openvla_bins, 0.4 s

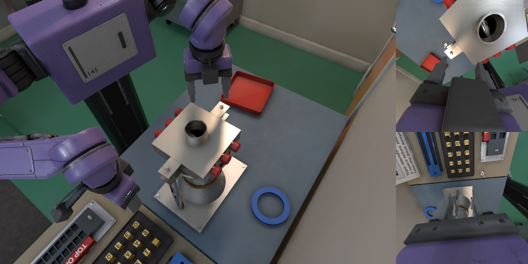R -160 148 574, 5 54 84, -85 -42 32, 48. L 26 -94 628, 6 54 84, -99 13 -1, 69. Base. Camera 823, -6 -54 -84

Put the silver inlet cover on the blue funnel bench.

139 123 99 128 134 136 140 112 177 118 128 122 122 195 128 128 128
